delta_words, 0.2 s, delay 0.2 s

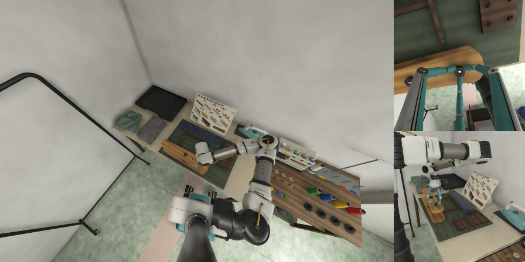R 28 1056 305, 0 100 0, 29 0 -96, 21, tips 0 -16 199, 15 8 199, -15 10 199. Base. Camera 1994, 0 87 49, 100 0 0

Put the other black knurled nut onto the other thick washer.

R right 2 down 1 near 2 cw 56 close 15t500511496i481493493m517488492 B500500500
